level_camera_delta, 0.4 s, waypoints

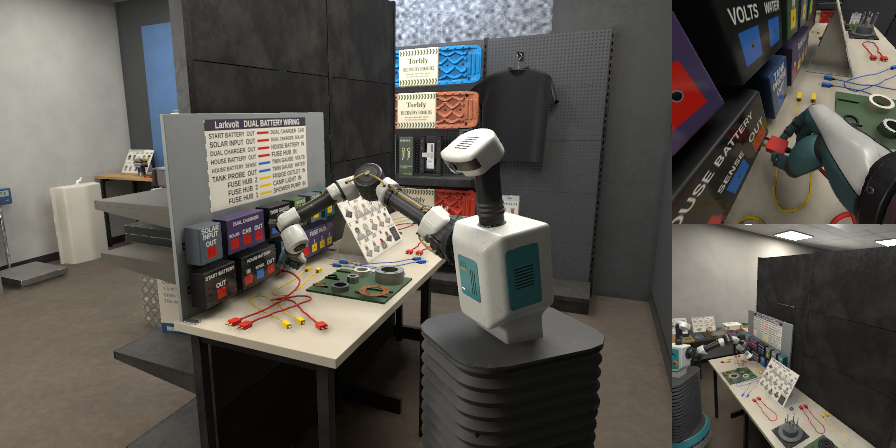R -210 527 1691, -54 79 27, 44 0 90, 11, tips 17 28 124, 15 64 125, 7 46 62, -10 43 56, -22 42 50. Base. Camera 1453, 0 21 98, 100 2 0

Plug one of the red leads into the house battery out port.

R498501507502496491489t499513497i502486496m500500500r500499500l500500500 B500500500
